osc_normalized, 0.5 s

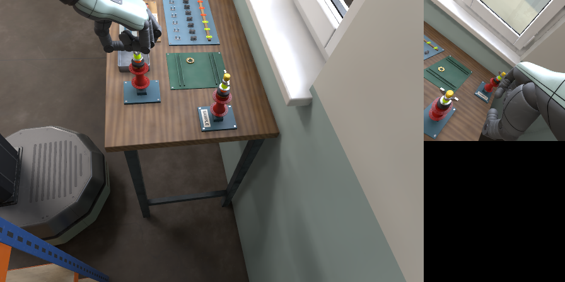R 502 -157 1029, 6 0 -100, 100 -4 6, 14, tips 22 33 129, 23 79 130, 8 52 90, -13 48 80. Base. Camera 499 -666 1467, 23 48 -85, 96 -24 13

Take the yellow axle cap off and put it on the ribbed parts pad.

[0.025, 0.360, -0.103, -0.002, -0.031, -0.031, 0.82, 0.000, 0.011, 0.004, 0.002, -0.001, 0.006, 0.006, -0.001, 0.000, 0.000, 0.000, -0.007, 0.000, 0.000, 0.000]
